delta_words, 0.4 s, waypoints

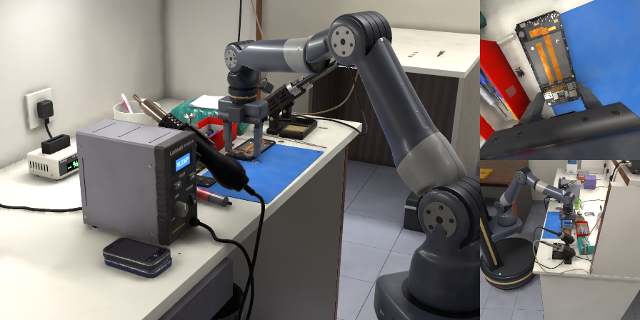R 9 534 1488, 0 100 0, 89 0 -45, 65. Camera 1314, 0 35 94, 100 0 0

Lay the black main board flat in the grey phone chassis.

R right 1 up 1 close 3
